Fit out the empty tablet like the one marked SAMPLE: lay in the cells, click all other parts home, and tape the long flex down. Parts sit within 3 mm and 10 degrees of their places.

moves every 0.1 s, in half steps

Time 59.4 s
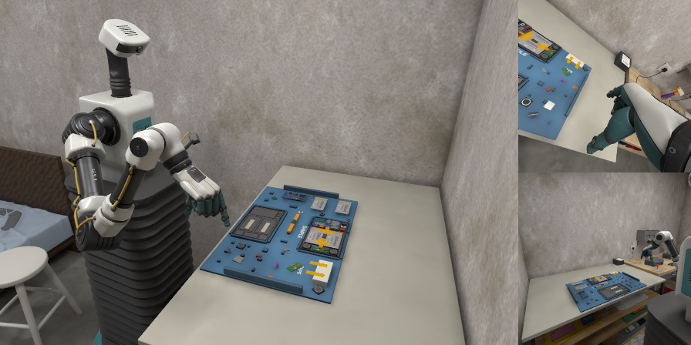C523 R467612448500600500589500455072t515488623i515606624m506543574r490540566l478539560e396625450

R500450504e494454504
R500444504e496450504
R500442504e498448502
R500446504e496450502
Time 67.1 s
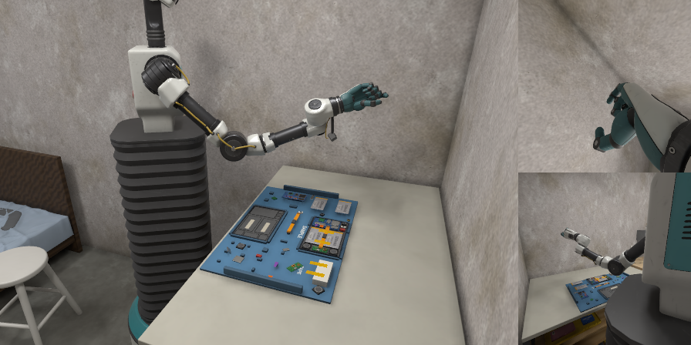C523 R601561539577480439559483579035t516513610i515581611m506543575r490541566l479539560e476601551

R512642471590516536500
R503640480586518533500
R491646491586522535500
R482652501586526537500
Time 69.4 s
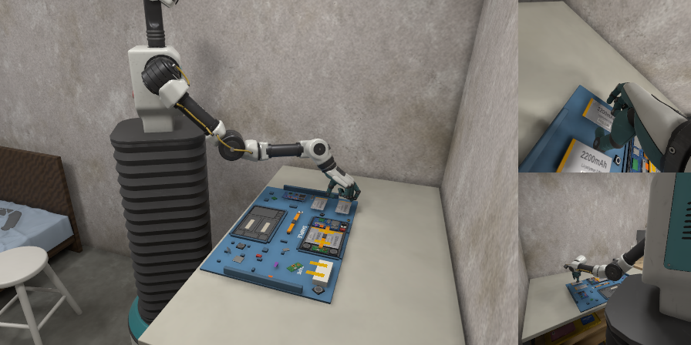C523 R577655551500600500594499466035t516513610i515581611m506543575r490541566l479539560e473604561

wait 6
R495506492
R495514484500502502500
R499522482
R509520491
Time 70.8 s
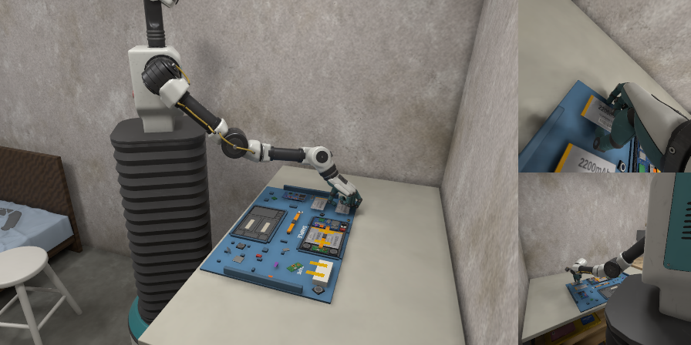C523 R578662548499600500594501465035t516513610i515581611m506543575r490541566l479539560e476602560

hold
hold
hold
R498498500500500498500
R500500500
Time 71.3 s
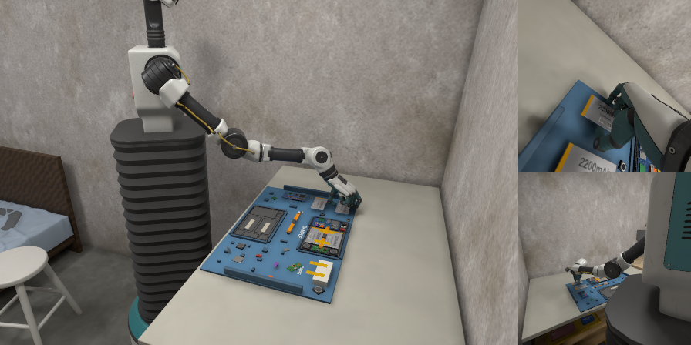C523 R578663547500600500594500465035t516513610i515581611m506543575r490541566l479539560e476602560

R498500500
hold
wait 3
Rt501505496i501495496
hold
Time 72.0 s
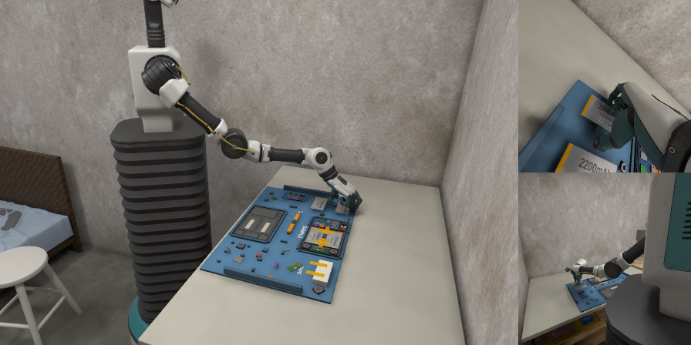C523 R578663547500600500594500465030t516516608i516578609m506543575r490541566l479539560e476602560

Ri500496497
Rt500506499i500495500
hold
Rt500501499i500499499m500500499
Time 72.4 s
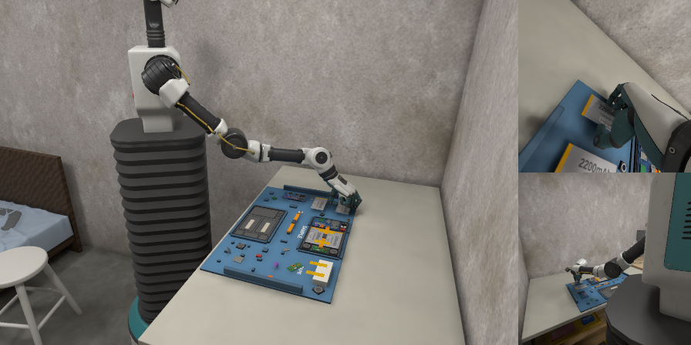C523 R578663547500600500594500465027t516518607i516576608m506543575r490541566l479539560e476602560

Rt501504499i501496498m500500497r500500497l500500498
Rt500504499
R498494502m500500497r500500497l500500497
R498490502t500505499i501495499m500500497r500500497
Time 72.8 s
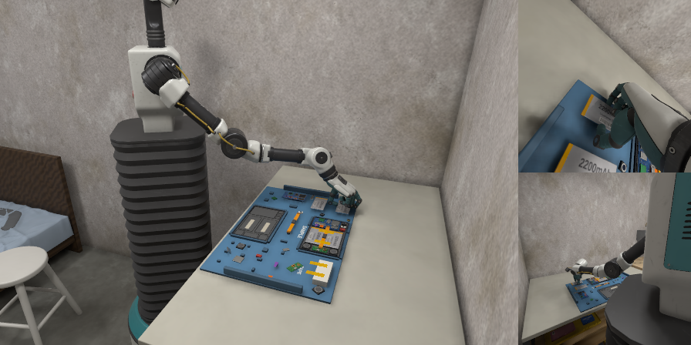C523 R578663547500600500594500465027t516518607i517576607m506544571r490541563l479540557e476602560

R498484502m500500497l501500498
R498474502m500500497r500500497l501501498
R490470499
R476470494m500500497r500500497l500500498
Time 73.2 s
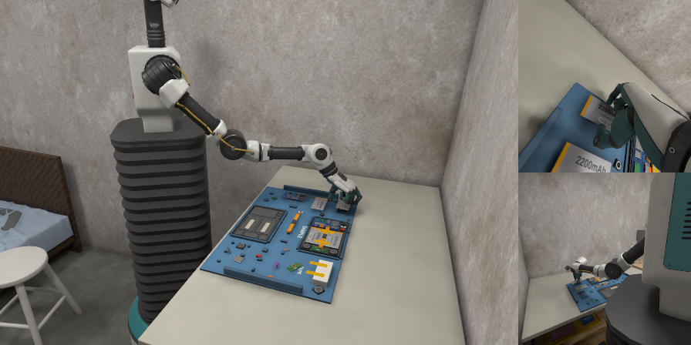C523 R578659547500600500594500465027t516518607i517576608m506544568r491541560l479540555e475603560

R455478487
R431488482m500500497r499501497l500500498
R409494474
R390498469m500501498l500501498
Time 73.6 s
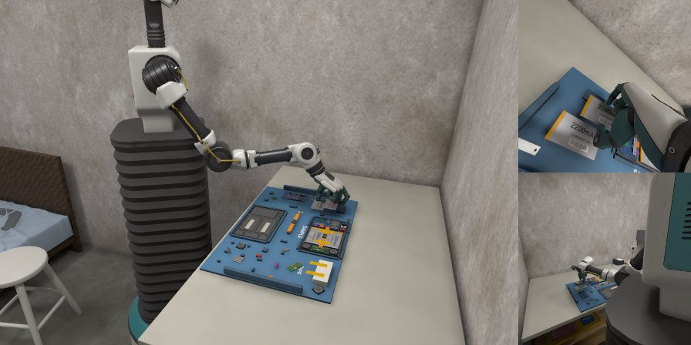C523 R563657543501600500594499465027t516518607i517576608m506544564r490541557l479540552e462613555

R380496464
R374498464m500501499r500501499l500501499
R376496466
R376498466
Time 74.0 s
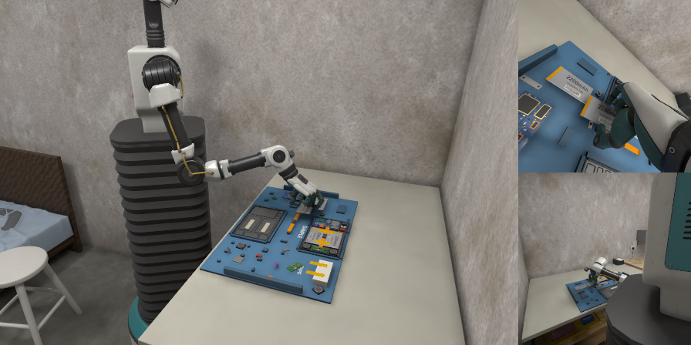C523 R539657535501600500594499465027t516518607i517576608m506545563r490542556l478542551e439623545

R376498464
R376498462
R378498464
R378498466
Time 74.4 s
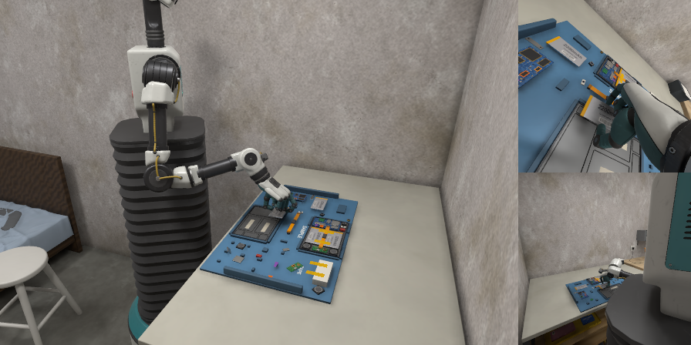C523 R514657528501600500594499465027t516518607i517576608m506545563r490542556l478542551e415622529

R382500467
R398500471
R421504479
R447510487
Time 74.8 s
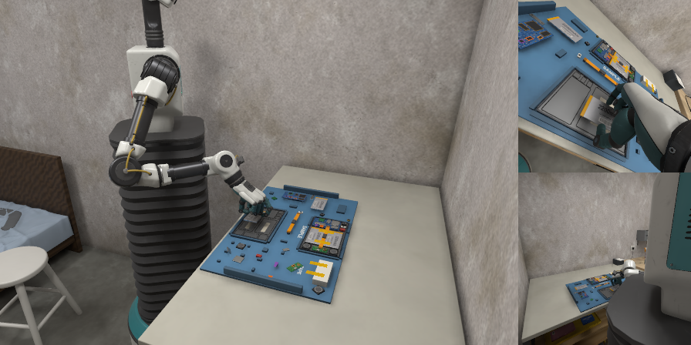C523 R494657522501600500594499465027t516518607i517576608m506545563r490542556l478542551e394609511

R470510494
R488504499
R498500502500500502500
hold
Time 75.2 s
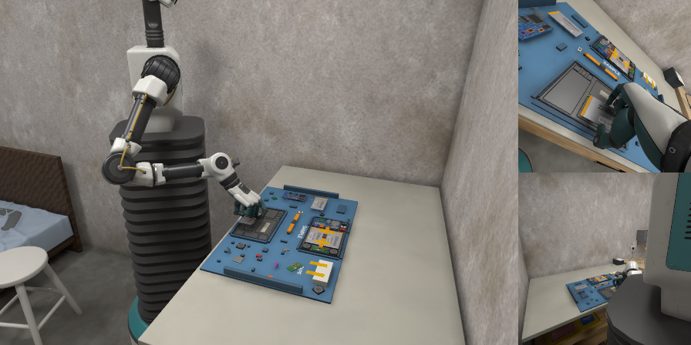C523 R491659521500600500594500465027t516518607i517576608m506545563r490542556l478542551e391605508

hold
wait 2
R504498502
R506500504
Rt502505499r500501500
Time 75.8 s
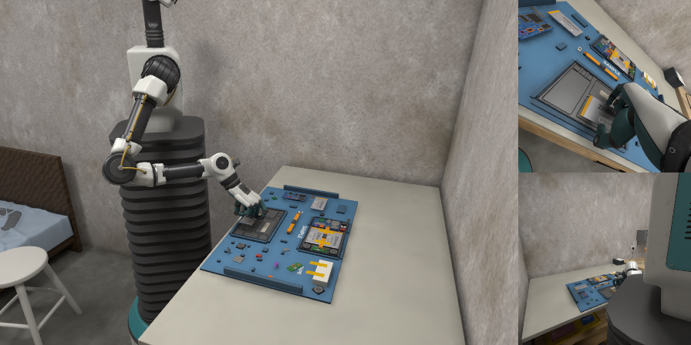C523 R492659521500600500594500465027t516518607i517576608m506545563r490542556l478542551e391606508

hold
hold
hold
hold
hold
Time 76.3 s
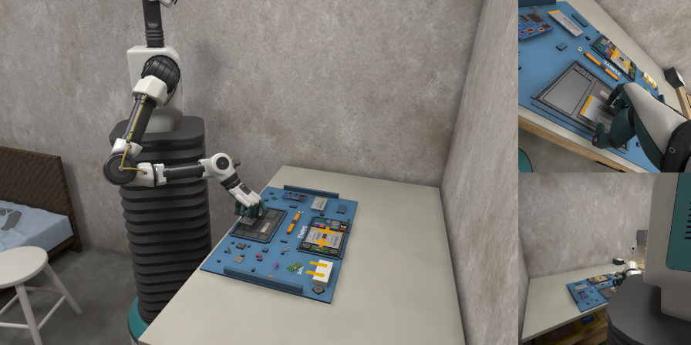C523 R492659521500600500594500465027t518518607i517576608m506545563r490543556l478542551e391606509

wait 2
R502510500500498500500
R500522500500494500500
R500522500
R500512502t499505499
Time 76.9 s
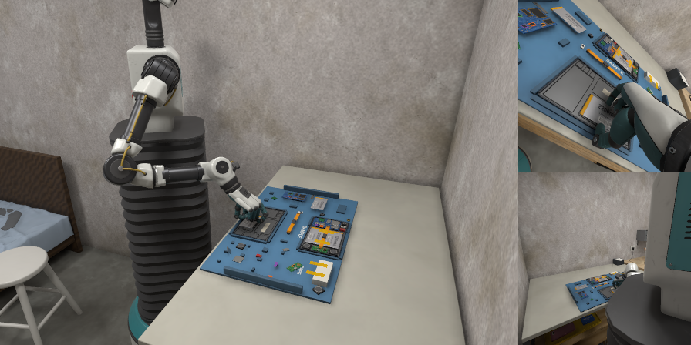C523 R492663521500600500595500467027t518518607i517576608m506545563r490543556l478542551e391606509

hold
R502500502
R502500502
hold
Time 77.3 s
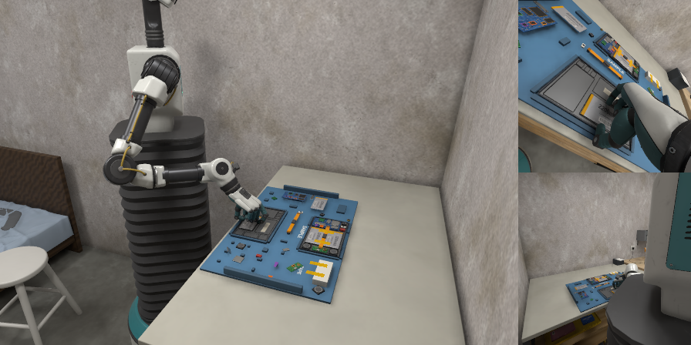C523 R492663521500600500595500467027t517518607i517576608m506545563r490543556l478542551e391607510

hold
Rt500503499i500497499
Rt500500501i500499500
Rt499498501i500502500
Ri500503500
hold
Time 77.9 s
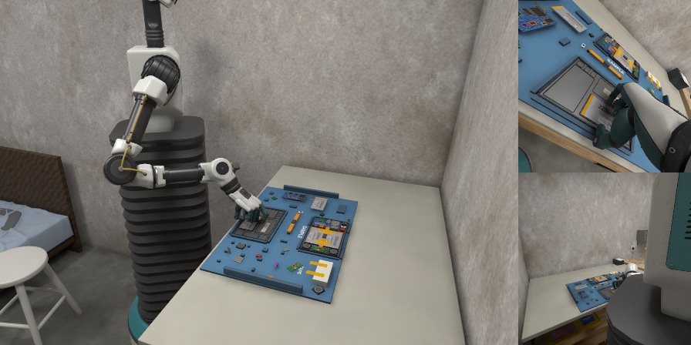C523 R492663521500600500595500467029t517518607i517578608m506545563r490543556l478542551e391607510

Rt499498500i500501500
R500498502
R500494502t500498500
R500484502
R502472504m500499503r500499502l500499501
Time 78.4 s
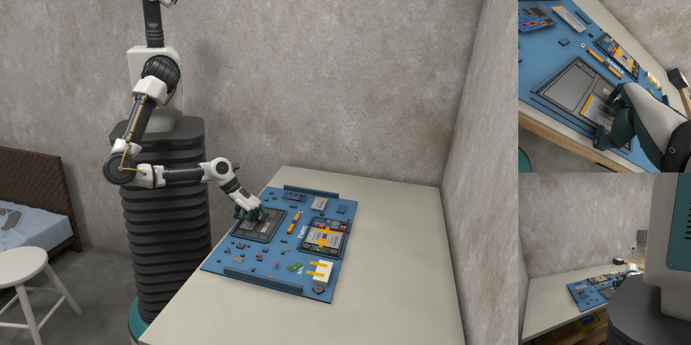C523 R492662521500600500595500467031t517516607i517578608m506545563r490543556l478542551e391606509

R509468509m500499506r500498504l500498504
R523474513i499500500m500500506r500499503l500499503
R547482525t499500500m500500506r500499506l501499505
R570492538500502500500m500500505r500499505
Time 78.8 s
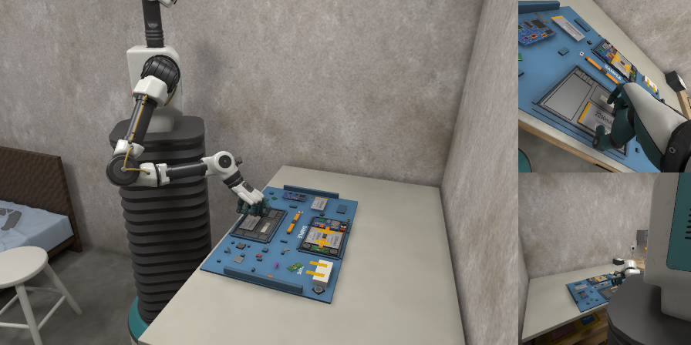C523 R496657523500600500595500467031t517515607i516578608m506544570r490541561l478540555e395609511

R595496552r500499505l501499504
R612498561m500500502r500500502l500500502
R624496568r500500501
R628496570500502500500r500500501
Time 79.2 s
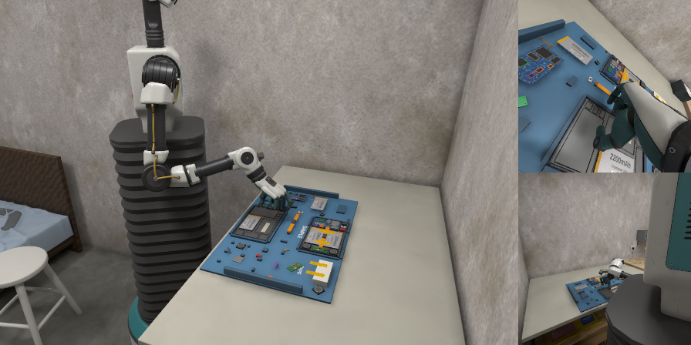C523 R517657534500600501594500467031t516516607i516578608m506544574r490540565l478539559e415624536

R626496570
R626496568
R618496564498502498500
R605496557
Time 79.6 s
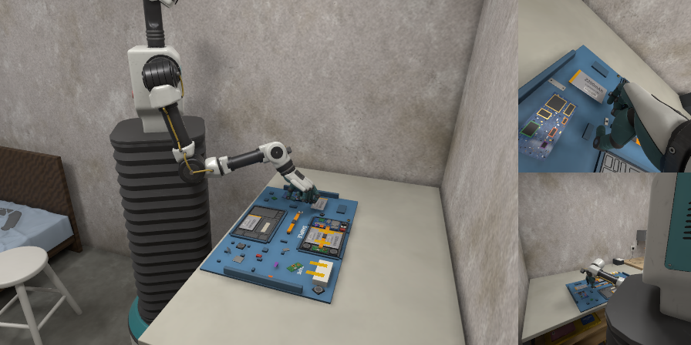C523 R542657548499600501594501465031t516516607i516578608m506544574r490540566l478539559e441623556

R579500545
R556504532500502498500
R531506518
hold
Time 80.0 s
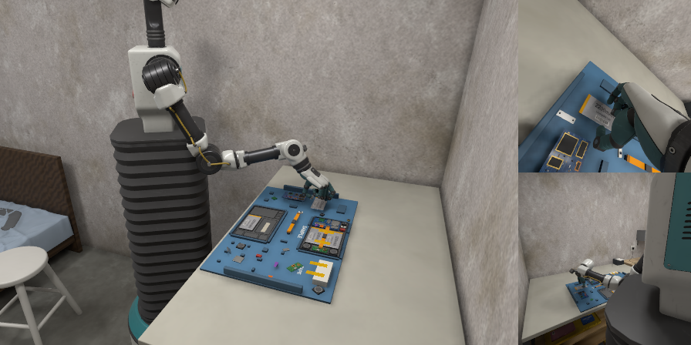C523 R555658555500600500593500464031t516516607i516578608m506544574r490540566l478539559e453618563

hold
hold
hold
hold
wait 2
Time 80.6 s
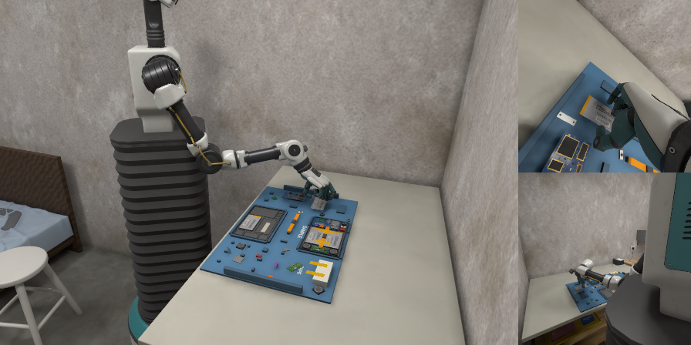C523 R556658555500600500593500464031t516516607i516578608m506544574r490540566l478539559e453618563

R494496502
hold
hold
hold
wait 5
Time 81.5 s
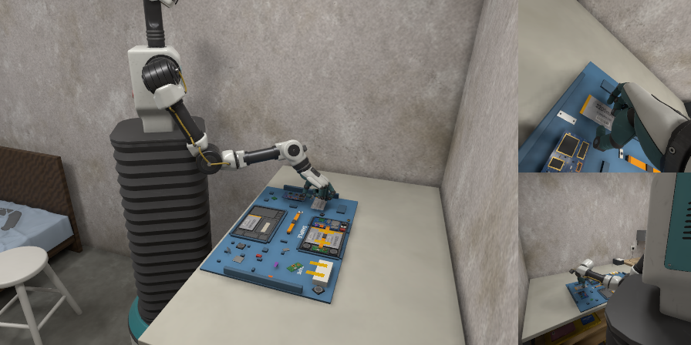C523 R555658555500600500593500464031t516516607i516578608m506544574r490540566l478539559e452619563

R504506498t499497504i499503504
R510516497
R510520497
R506514500
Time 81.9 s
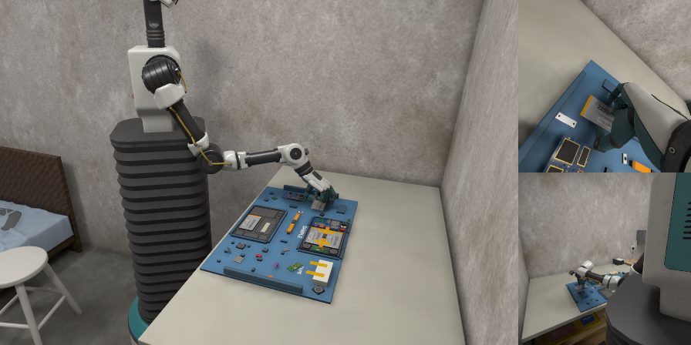C523 R557662554500600500593500464035t515513611i515581612m506544574r490540566l478539559e454618562

R500508500
hold
hold
R498496502
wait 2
Rt501505495i501495496
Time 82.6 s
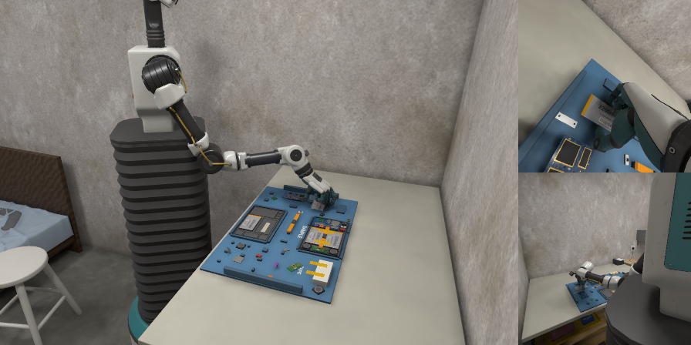C523 R557663554500600500593500464035t515513611i515581612m506544574r490540566l478539559e454618562

hold
Ri501496497
Rt501505499i501497499
Rt501505500i501495500
Rt500501500i500499500
Rt500503499i500497499m500500499r500500498l501500499
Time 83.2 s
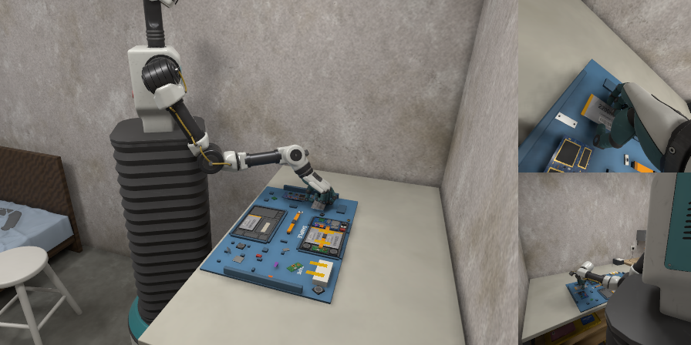C523 R557663554500600500593500464027t516518607i516576608m506544574r490540566l478539559e454618562

Ri500496499m500500497r500500497l501500497
R498496502t500504499i501495499r500500497
R498492502t500505499m500500497r500500497l500500497
R498484502m500500497r500500497
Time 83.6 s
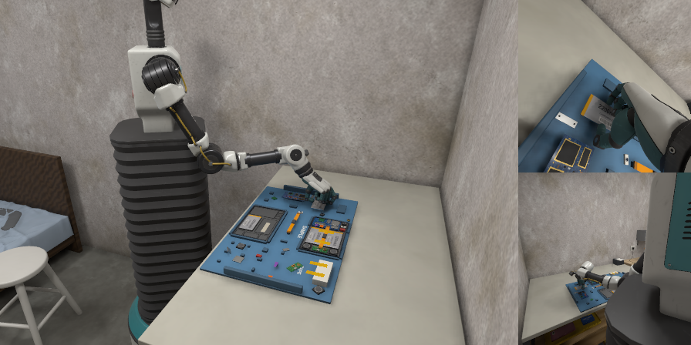C523 R557662554500600500593500464027t516518607i517576608m506544570r490540562l479539556e454618562

R498474502m500500497r500500497l500501498
R492468498
R481470489m500500497r500500497l500501498
R464480474
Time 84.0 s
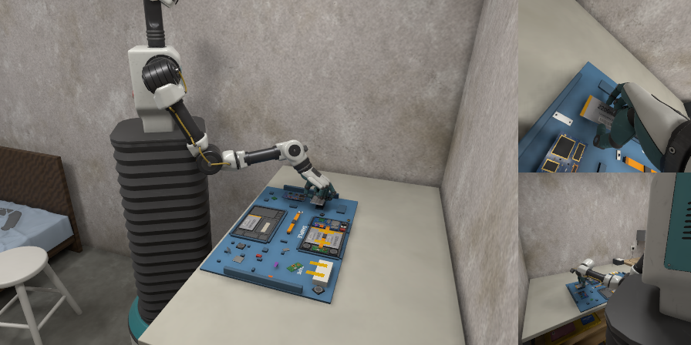C523 R555657553500600500593500464027t516518607i517576608m506544567r490540559l479541553e453618561

R442488460m500500497r500501498l500501498
R423496445
R406496434m500501498r499501499l500501498
R400496428
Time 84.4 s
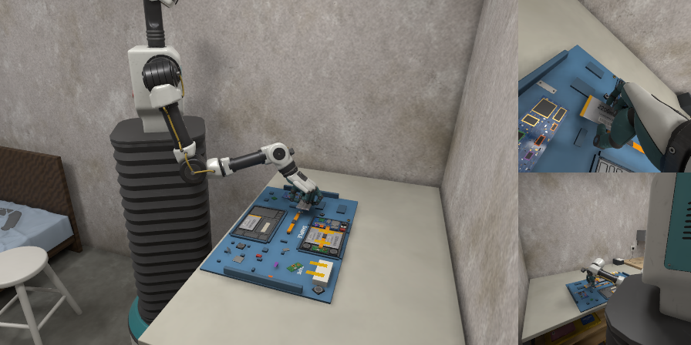C523 R539657541501600500593500464027t516518607i517576608m506545564r490541557l478542551e440623551

R396496427m500501499r500501499
R396498425
R396498425
R404498432r499502499
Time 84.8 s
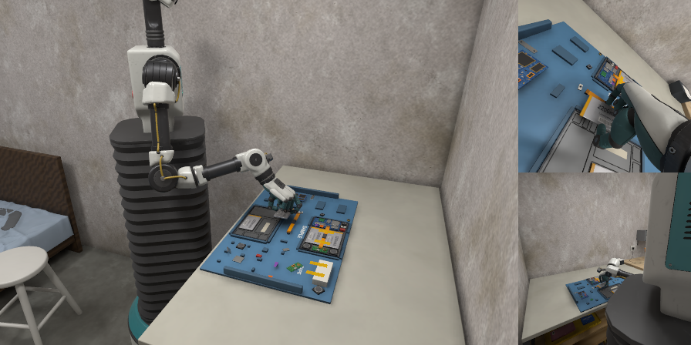C523 R518657525501600500593499464027t516518607i517576608m506545563r490542556l478542551e419622529

R414500438
R435504454
R454510469
R473510484
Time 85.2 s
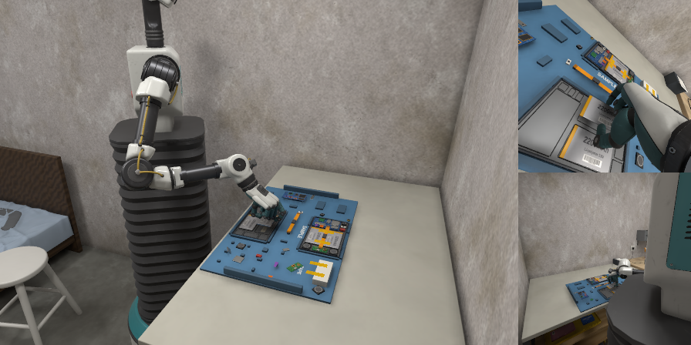C523 R506658517501600501593500464027t516518607i517576608m506545563r490543556l478542550e405610508

hold
hold
hold
hold
hold
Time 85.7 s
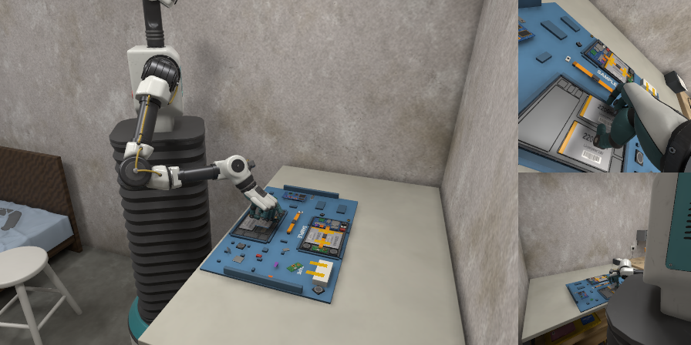C523 R505659516500600500593500464027t516518607i517576608m506545563r489543556l478542550e403608506

R504498502
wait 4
R500498502
hold
hold
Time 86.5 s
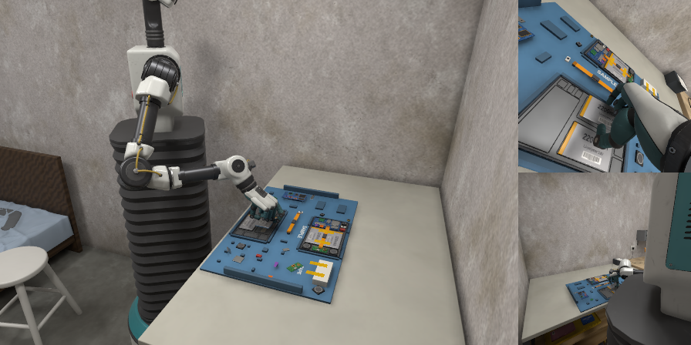C523 R505659516500600500593500464027t516518607i517576608m506545563r489543556l478542550e403609507

R502498502
R502504502
R500516502
R500522502
R500516502
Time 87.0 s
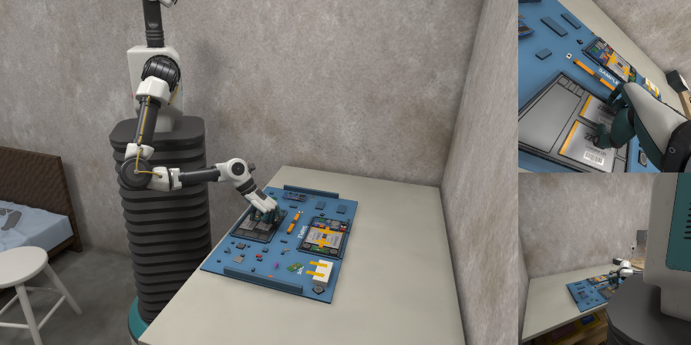C523 R505662516500600500593500464027t516518607i517576608m506545563r489543556l478542550e403610509

R502506502
R502502502
hold
hold
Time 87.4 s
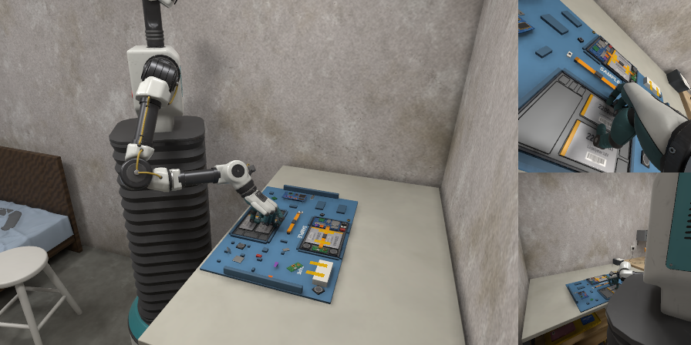C523 R505663516500600500593500464027t516518607i517576608m506545563r489543556l478542550e403611510

Rt501503499i500497499
Rt500501500i500499500
Rt499498500i500502500
R500500502t499497501
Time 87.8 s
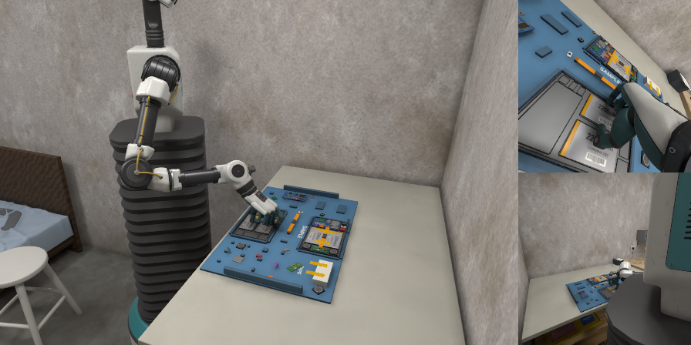C523 R505663516500600500593500464028t516518606i517576608m506545563r489543556l478542550e403611510

Ri500502500
hold
R500498502i500501500
R500494502
R500484502t500498500
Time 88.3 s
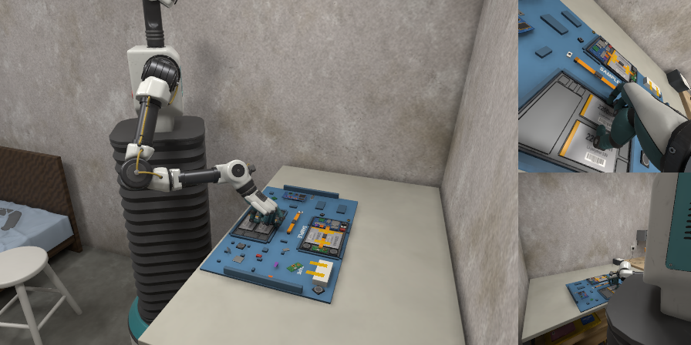C523 R505663516500600500593500464031t516516607i517578608m506545563r489543556l478542550e403610509

R500474502t500498500
R504468496498496500500t500499500m500499504r500499502l500499501
R509472483496488502500m500498507r500498506l501498505
R517482459496476502500t500501500i499500500m500498507r500499504l500498504
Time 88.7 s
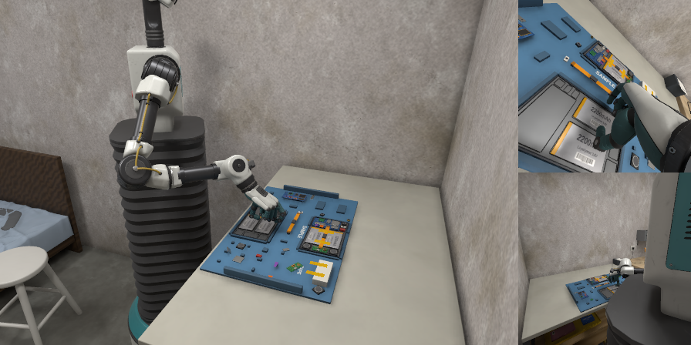C523 R506657513500600499595500469031t516515607i517578608m506543569r490541560l478540554e404606503

R524492431494464502500m500500506r501497504l501499506
R532498408490450503500r501498504
R537500394488442501500m500500503l501499504
R537496392488440499500r500500502l500500502
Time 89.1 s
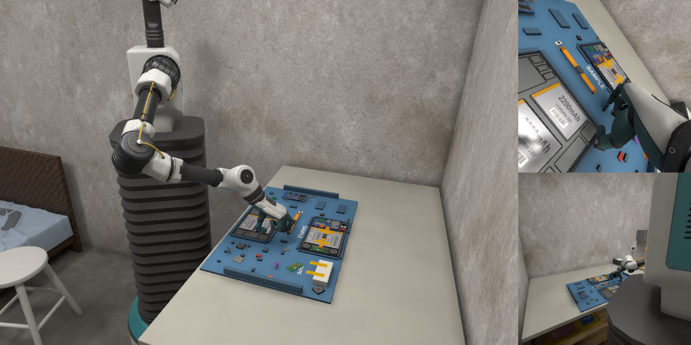C523 R512658494500600492600500504030t516516607i516578608m506543574r491539564l479539559e413582483

R532494412490452497500m500500501r499500502l500500501
R524492433492464498500
R519496447492470498500r500501501
R515496447492472498500
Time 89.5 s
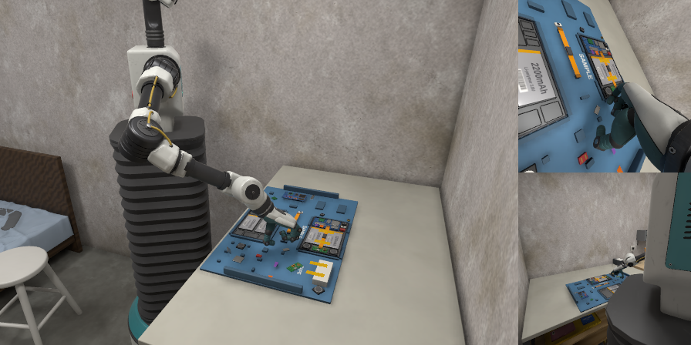C523 R518657480504599487596500529030t516516607i516578608m506543574r490540566l479539559e421571478

R515498449494472498500
R515502449494472498500
R515506453494472498500
R515508453494472498500
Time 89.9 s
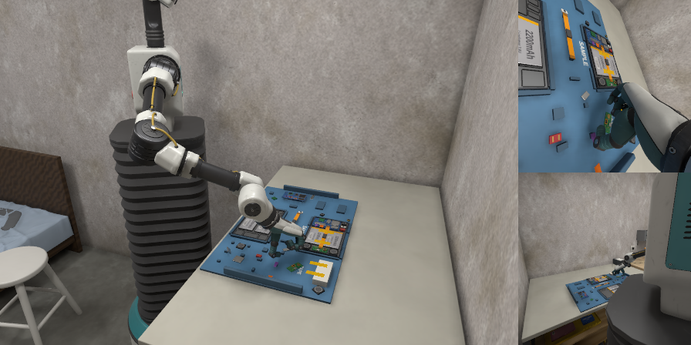C523 R521659468509598484588500547030t516516607i516578608m506543574r490540566l479539559e426573479

R515508457494472498500
R512510463496474498500
R508508474496482498500
R503502488498490500500
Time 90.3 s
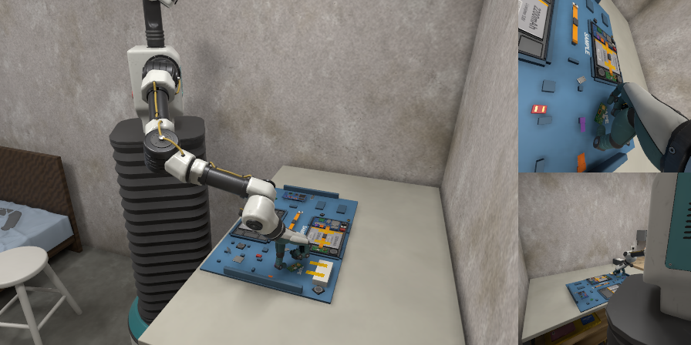C523 R524661461513598484581499559030t516516607i516578608m506543574r490540566l479539559e433581484

hold
R498496504
hold
hold
hold
